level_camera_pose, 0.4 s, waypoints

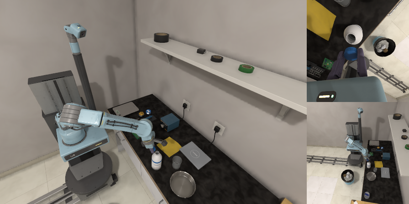R 13 733 522, 25 97 -2, -12 1 -99, 31. Camera 919, 1 59 81, 100 -2 0
R503683381525597498488501401031

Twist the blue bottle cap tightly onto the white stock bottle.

R503683380525597498489501401000
